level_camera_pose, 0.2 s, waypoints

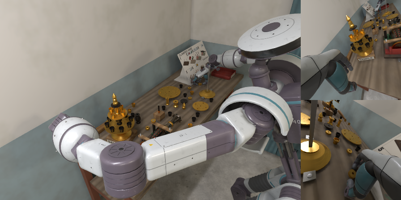R 376 984 1667, -3 100 1, -100 -3 -9, 23, tips 24 28 133, 25 88 135, 9 54 93. L -384 780 798, 0 100 0, 1 0 -100, 43, tips 21 -26 153, 30 -89 155, 5 -90 155. Base. Camera 983, -4 56 83, 100 7 0
R594746667497600501400497491023t500500500i500500500m500500500 L404695449500600500501500400043t500500500i500500500m500500500 B500500500

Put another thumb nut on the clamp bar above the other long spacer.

R594747667496600501400497492023t500501500 L404695449500600500501500400044i500499499
